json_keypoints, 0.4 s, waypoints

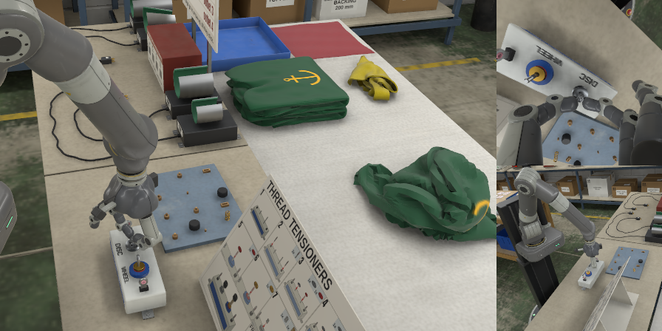R 385 191 938, -4 4 -100, -76 65 6, 6, tips 0 -14 157, 30 100 173, 0 15 159, -30 101 173. Base. Camera 604 -798 1872, 2 81 -59, 100 1 5
{"arm": {"points": [390.3, 186.7, 1057.9, 395.1, 182.8, 937.3, 375.2, 199.8, 938.8], "thumb": [0.0, -14.2, 156.7], "index": [30.3, 100.5, 173.1], "middle": [0.0, 15.3, 159.5], "ring": [-30.3, 101.2, 173.1]}, "base": [0.0, 0.0, 0.000]}

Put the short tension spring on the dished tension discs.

{"arm": {"points": [390.9, 186.0, 1053.3, 397.5, 180.6, 932.6, 374.0, 200.6, 934.4], "thumb": [0.0, -18.8, 157.8], "index": [30.3, 105.3, 171.0], "middle": [0.0, 16.7, 158.1], "ring": [-30.3, 104.9, 171.5]}, "base": [0.1, 0.0, 0.000]}
